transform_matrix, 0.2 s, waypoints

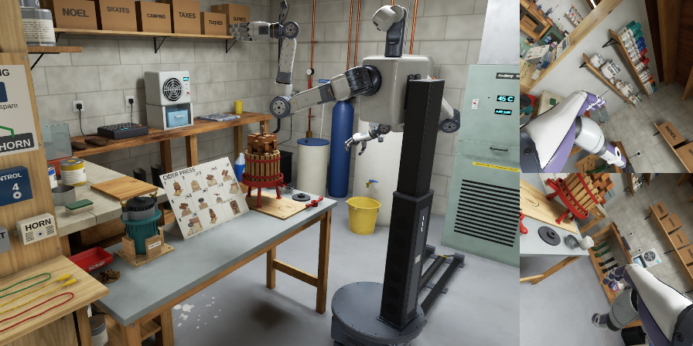R 399 -295 233, 41 -9 -91, 73 63 27, 60, tips 15 9 125, 24 84 126, 6 84 125, -10 40 66, -21 40 59. L 546 419 882, 100 3 0, 3 -100 1, 96, tips 15 12 123, 21 -106 124, 4 -106 125, -13 -107 122, -28 -104 102. Base. Camera -825 1576 781, 70 -65 -30, -68 -73 0
right matrix: -0.544 0.731 0.412 0.399 0.775 0.625 -0.087 -0.295 -0.321 0.272 -0.907 0.233; gripper: 0.060; thumb: 0.015 0.009 0.125; index: 0.024 0.084 0.126; middle: 0.006 0.084 0.125; ring: -0.010 0.040 0.066; little: -0.021 0.040 0.059
left matrix: 0.001 0.026 1.000 0.546 0.012 -1.000 0.026 0.419 1.000 0.012 -0.001 0.882; gripper: 0.096; thumb: 0.015 0.012 0.123; index: 0.021 -0.106 0.124; middle: 0.004 -0.106 0.125; ring: -0.013 -0.107 0.122; little: -0.028 -0.104 0.102
base: 0.000 0.000 0.000

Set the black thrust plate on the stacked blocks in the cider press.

right matrix: -0.544 0.732 0.411 0.400 0.776 0.625 -0.087 -0.295 -0.321 0.271 -0.908 0.232; little: -0.021 0.040 0.060
left matrix: 0.002 0.025 1.000 0.547 0.012 -1.000 0.025 0.418 1.000 0.012 -0.002 0.882
base: 0.007 -0.058 -0.013
